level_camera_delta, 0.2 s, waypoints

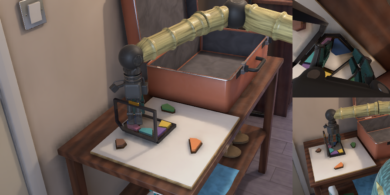R -82 699 1134, 0 100 0, 10 0 99, 63. Camera 748, -3 48 87, 100 7 0

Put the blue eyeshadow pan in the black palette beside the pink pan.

R500500500500500500509
